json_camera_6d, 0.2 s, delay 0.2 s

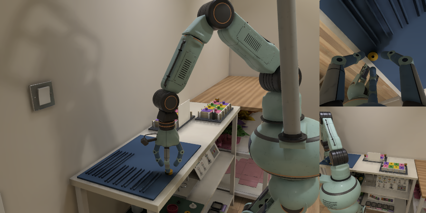R 33 220 1002, 5 96 28, 10 -28 96, 44, tips 0 -30 147, 26 15 147, -26 15 146. Base. Camera 537, -4 -96 -28
{"arm": {"position": [0.033, 0.220, 1.002], "rotation": [-0.994, 0.016, 0.107, 0.098, -0.280, 0.955], "gripper": 0.044, "thumb": [0.000, -0.030, 0.147], "index": [0.026, 0.015, 0.147], "middle": [-0.026, 0.015, 0.146]}, "base": [0.000, 0.000, 0.000]}

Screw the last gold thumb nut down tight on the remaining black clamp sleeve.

{"arm": {"position": [0.032, 0.221, 1.003], "rotation": [-0.995, 0.018, 0.099, 0.090, -0.279, 0.956], "gripper": 0.044, "thumb": [0.000, -0.030, 0.147], "index": [0.026, 0.015, 0.147], "middle": [-0.026, 0.015, 0.146]}, "base": [0.000, 0.000, 0.000]}
